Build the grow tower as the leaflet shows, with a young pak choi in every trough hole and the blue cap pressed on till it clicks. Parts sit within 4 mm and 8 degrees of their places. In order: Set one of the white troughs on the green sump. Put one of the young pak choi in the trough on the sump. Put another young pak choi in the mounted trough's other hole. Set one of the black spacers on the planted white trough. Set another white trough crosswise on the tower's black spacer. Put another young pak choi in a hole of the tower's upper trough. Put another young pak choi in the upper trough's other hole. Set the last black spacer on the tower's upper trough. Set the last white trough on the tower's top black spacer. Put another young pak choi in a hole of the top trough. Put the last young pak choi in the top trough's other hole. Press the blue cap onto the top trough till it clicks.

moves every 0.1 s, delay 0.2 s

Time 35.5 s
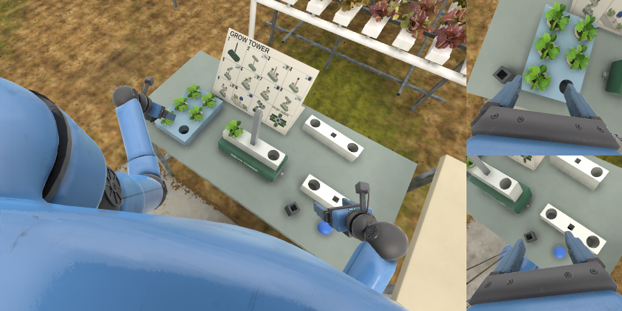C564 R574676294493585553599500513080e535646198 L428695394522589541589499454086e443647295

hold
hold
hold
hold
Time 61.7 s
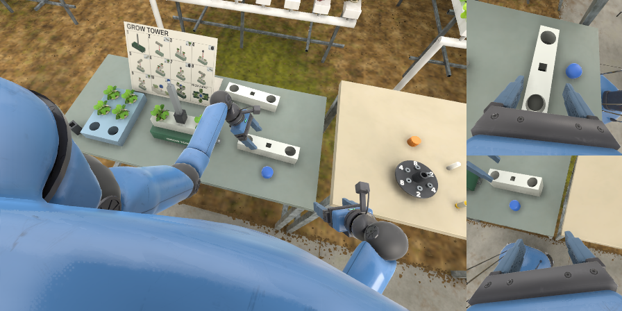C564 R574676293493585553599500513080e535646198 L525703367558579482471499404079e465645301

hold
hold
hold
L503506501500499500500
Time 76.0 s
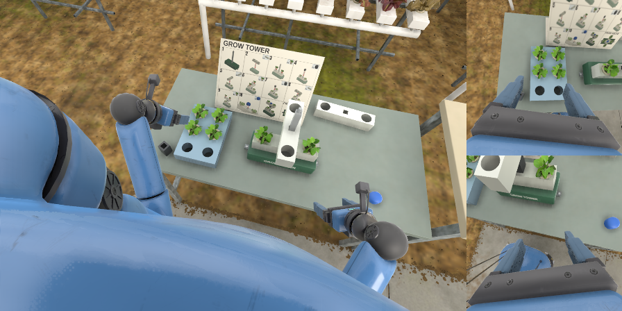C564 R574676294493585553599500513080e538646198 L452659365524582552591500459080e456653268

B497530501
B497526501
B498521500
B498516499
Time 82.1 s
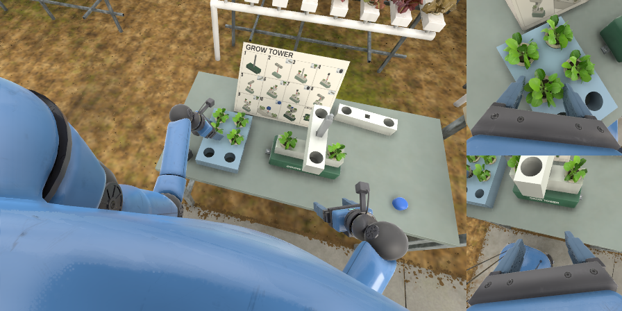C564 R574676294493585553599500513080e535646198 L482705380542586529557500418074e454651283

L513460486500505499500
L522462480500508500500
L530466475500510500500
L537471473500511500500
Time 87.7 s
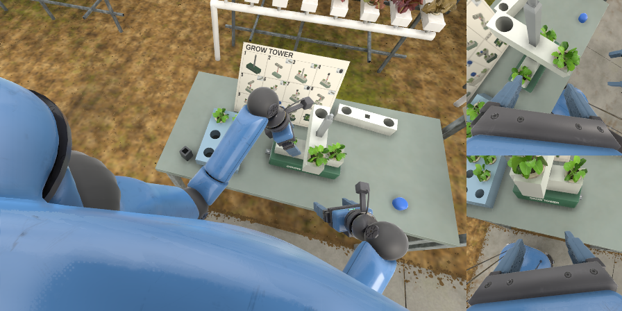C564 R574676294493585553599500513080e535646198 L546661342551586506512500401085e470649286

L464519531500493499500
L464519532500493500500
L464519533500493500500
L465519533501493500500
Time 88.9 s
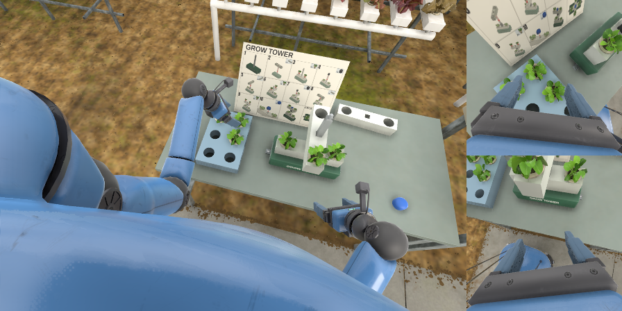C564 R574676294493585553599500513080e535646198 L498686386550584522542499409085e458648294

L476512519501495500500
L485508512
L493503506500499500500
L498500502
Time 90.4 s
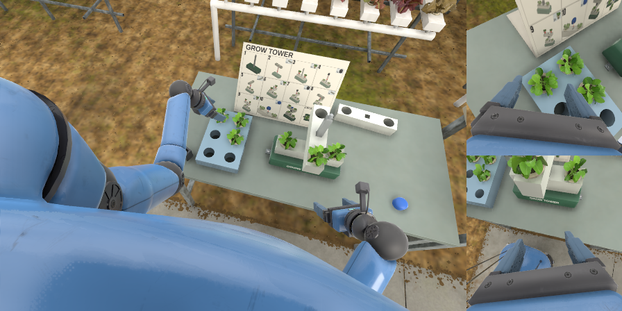C564 R574676294493585553599500513080e535646198 L485700400548583529551500414085e455645304

L504514503
L503511501
L502505501
hold
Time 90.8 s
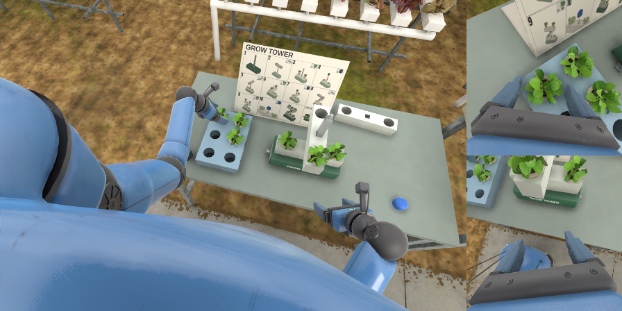C564 R574676294493585553599500513080e535646198 L487708402548583529551500414085e456643307

hold
L500500499500500500497
L500500499500500500496
hold
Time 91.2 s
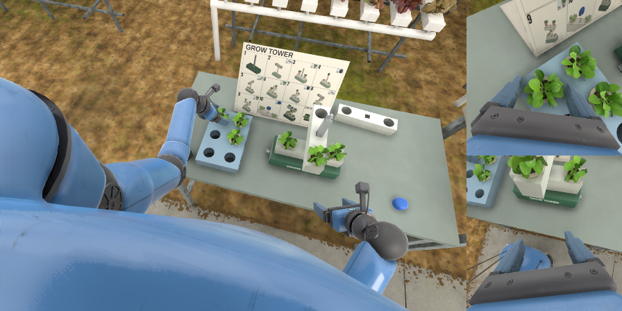C564 R574676294493585553599500513080e535646198 L488710402548583529551501414085e456643307

hold
hold
L500500500500500500497
hold
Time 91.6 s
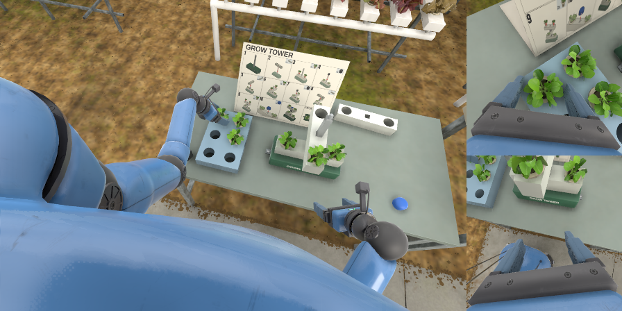C564 R574676294493585553599500513080e535646198 L488710402548583529551501414081e456643307

L500499500500500500497
hold
L500500500500500500497
hold
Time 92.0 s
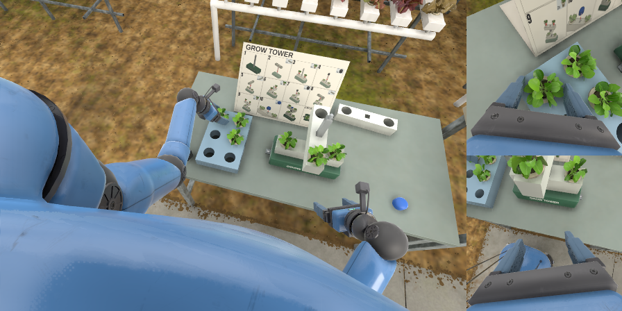C564 R574676294493585553599500513080e535646198 L488710402548583529551500414075e456643307

hold
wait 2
L500491500
L500481500
L500474500
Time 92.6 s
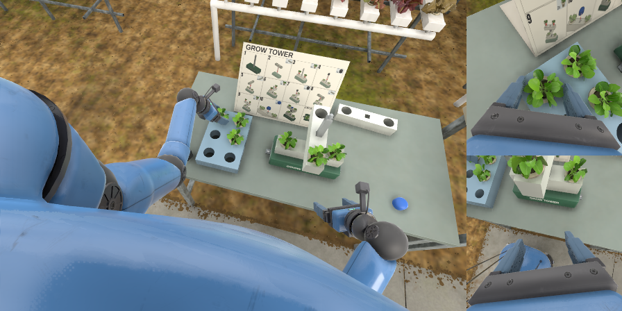C564 R574676294493585553599500513080e535646198 L488710402548583529551501414074e456643307

L501469499
L506463497500501500500
L513459494500503500500
L523460491500505500500
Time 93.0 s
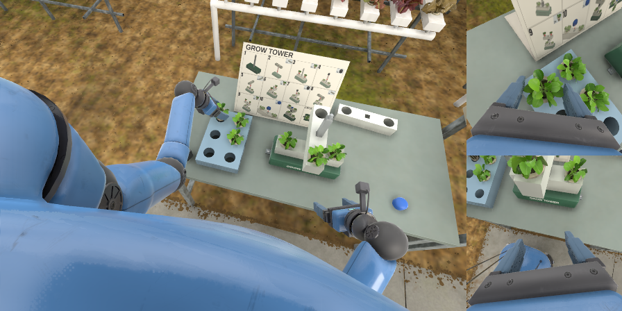C564 R574676294493585553599500513080e535646198 L488699402548583529551501414074e456644305

L532464488499506499500
L539469486499507499500
L543473485500508500500
L545476485500508500500
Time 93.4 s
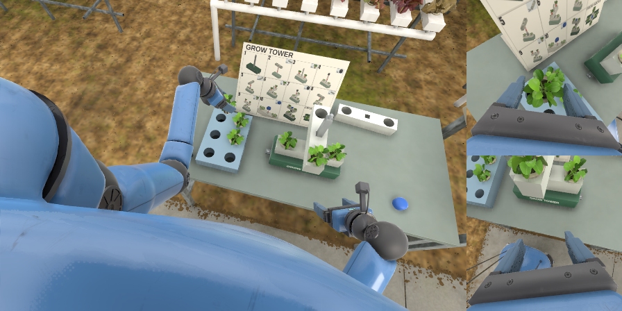C564 R574676294493585553599500513080e535646198 L498682398550583525545500411074e459644304

L546478485500508499500
L547480486500508499500
L547481486500508500500
L547482486499508500500
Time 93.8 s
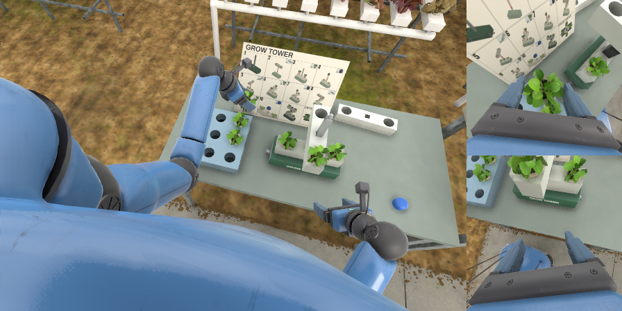C564 R574676294493585553599500513080e535646198 L517671391553583519534500406074e465643305

L548482486499508500500
L548482486500508499500
L547483485500507499500
L545484486500507500500
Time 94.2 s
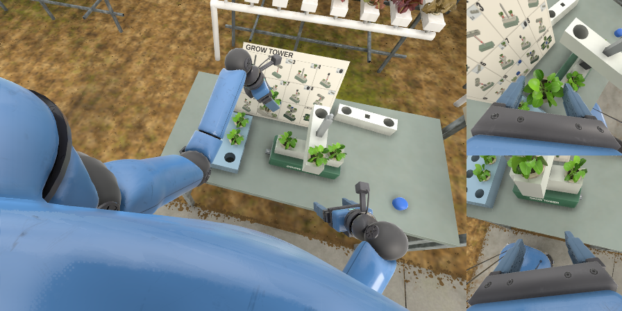C564 R574676294493585553599500513080e535646198 L538663385554583512523500403074e474639309

L540485488500507500500
L530487490500505499500
L519491493500503499500
L509496497500502500500
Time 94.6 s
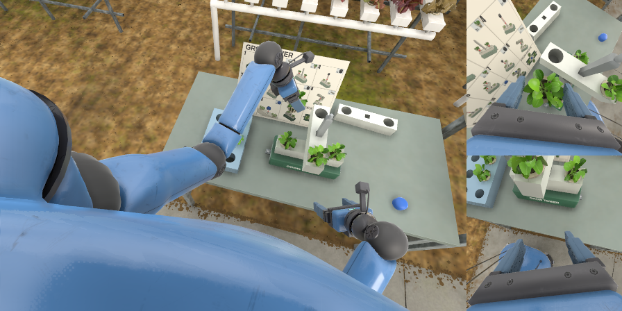C564 R574676294493585553599500513080e535646198 L558656379555583506512500401074e484634312

hold
L500499500
hold
hold
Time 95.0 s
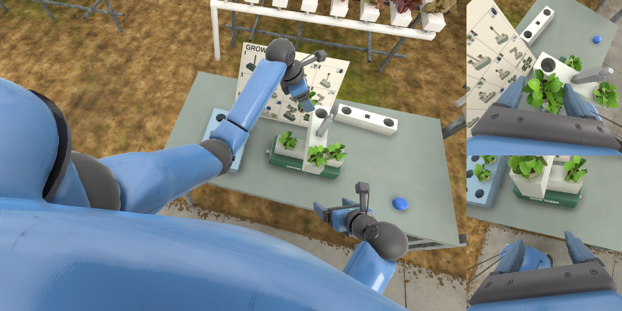C564 R574676294493585553599500513080e535646198 L563654377556583505509500400074e487632313

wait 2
L507500500
L516501500
L524501499
L528502499501499500500
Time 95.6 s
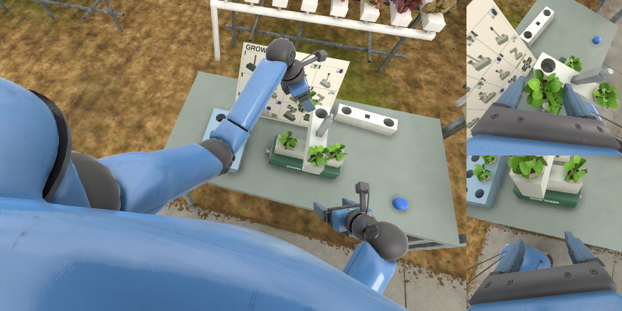C564 R574676294493585553599500513080e535646198 L565654377556583505509500400074e488632313

L530502499
L528504498
L520507499
L511512500
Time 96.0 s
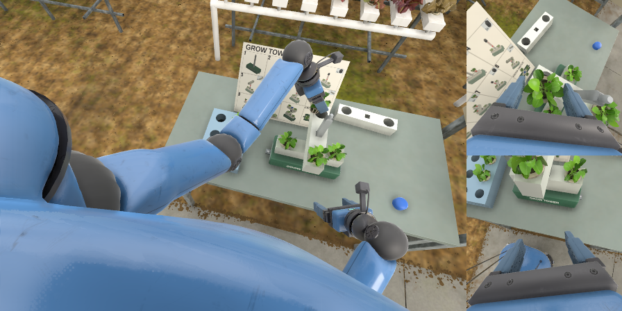C564 R574676294493585553599500513080e535646198 L576655377556583505509500400074e494628314

L504514500
L501515500
L499516500
L499517500
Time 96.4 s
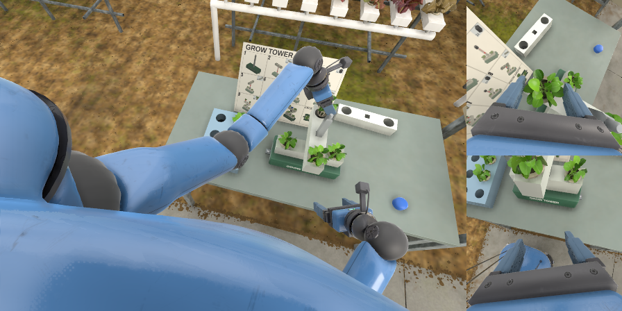C564 R574676294493585553599500513080e535646198 L582660376556583506509500400074e497625315

L500515500
L500511500500500500511
L500505500
hold
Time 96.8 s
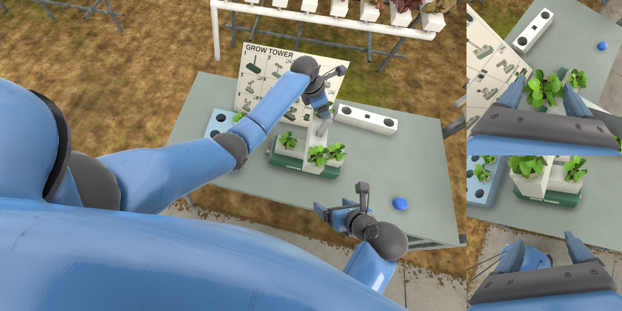C564 R574676294493585553599500513080e535646198 L582667377556583506509500400074e496626314

hold
hold
L500500499
hold
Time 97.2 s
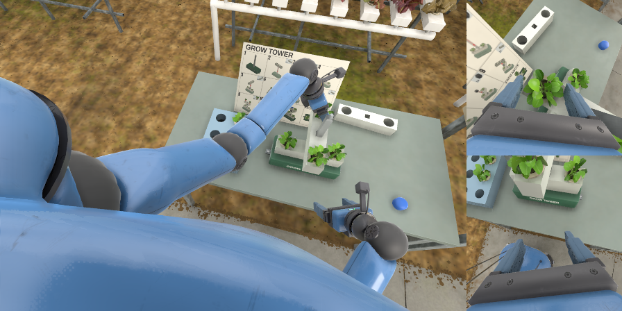C564 R574676294493585553599500513080e535646198 L582668377556583506509500400086e496626314

hold
hold
L497491500
L493482500
L490477500
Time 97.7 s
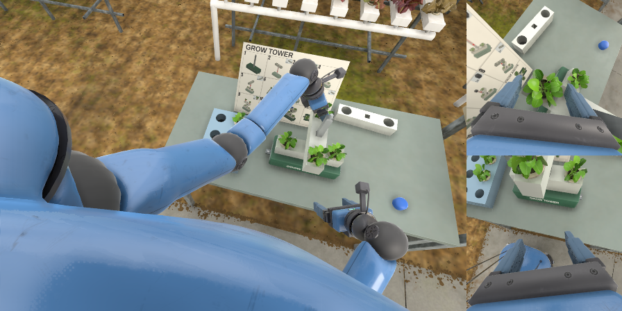C564 R574676294493585553599500513080e535646198 L582668376556583506509500400085e496627314

L486477500500499500497
L477485503500497500500
L468496505500494500500
L459506505500492500500
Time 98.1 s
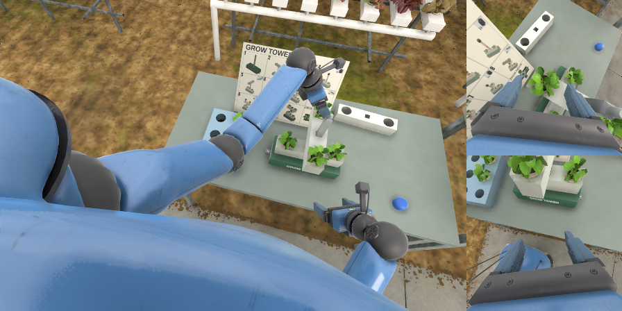C564 R574676294493585553599500513080e535646198 L577659377556583507511501401085e494628314

L452513504500491500495
L450516502500490500500
L450517499500490500495
L451519496500490500500
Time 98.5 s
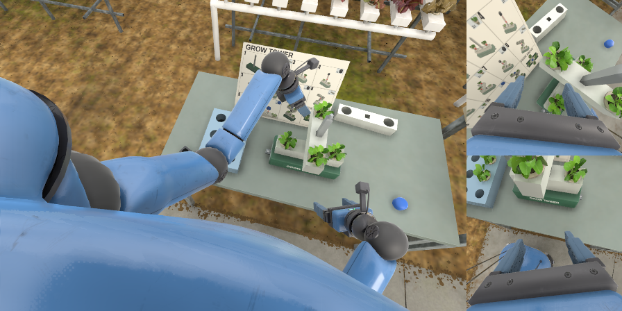C564 R574676294493585553599500513080e535646198 L558662379555583514523501403077e484636309

L451519495500490500495
L451519494500491500500
L451519493500491500495
L451519492500491500500
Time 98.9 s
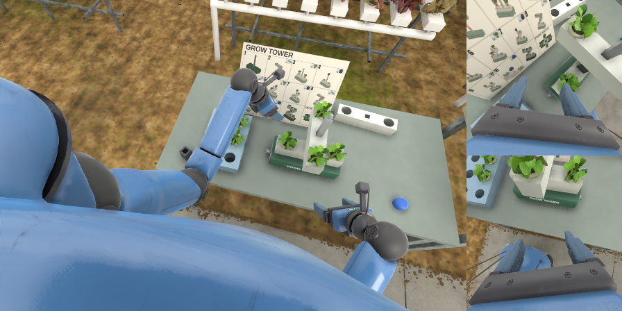C564 R574676294493585553599500513080e535646198 L536670377552582522538501407067e471645298

L451519491500491500496
L452519490500492500500
L452518489500492500500
L452518488500491500500
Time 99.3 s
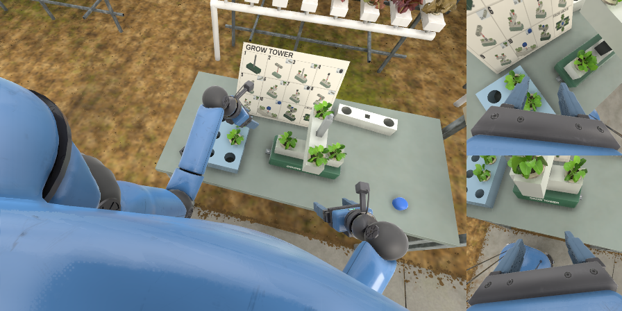C564 R574676294493585553599500513080e535646198 L514679374549582529550500413058e461650285

L452518488500491501500
L452518487500492501500
L451518487500492500500
L452518487500492500500
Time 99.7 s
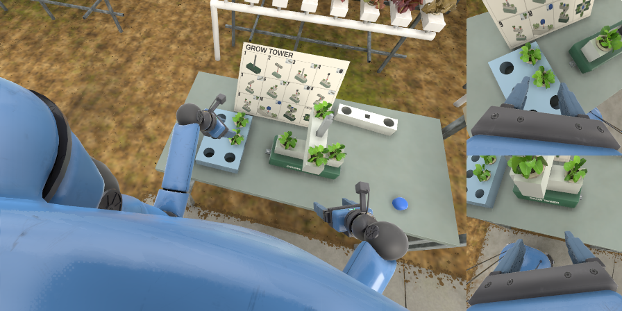C564 R574676294493585553599500513080e535646198 L493686368545582535561500421058e455653272

L452518486500493500500
L452517486500493500500
L452518487500493501500
L454517488500493501500
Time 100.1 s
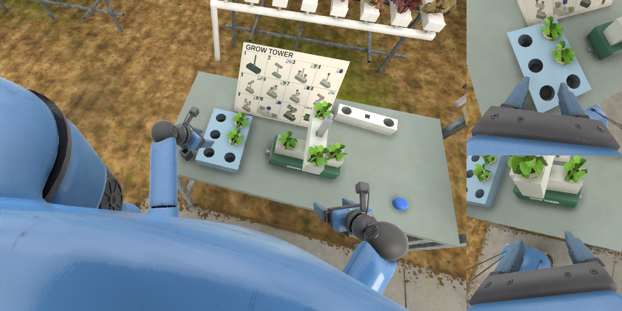C564 R574676294493585553599500513080e535646198 L471694362542582540569500428058e454653260

L458516489500494500500
L468512492500496500500
L480508495499498501500
L490504498499499501500
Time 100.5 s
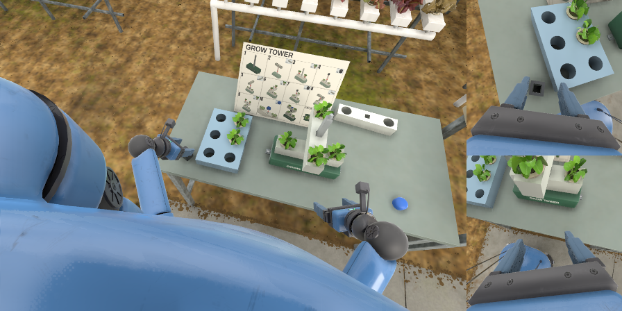C564 R574676294493585553599500513080e535646198 L452701357538581544576500435058e457652256

hold
hold
hold
hold
L502506502
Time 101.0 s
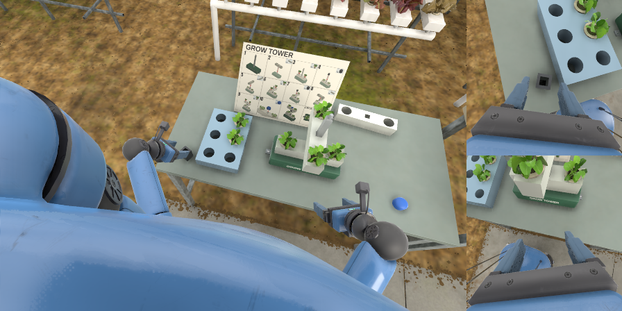C564 R574676294493585553599500513080e535646198 L448703356537582544577500436058e458652257

L504514504
L505520506
L505522507500499500500
L505521506
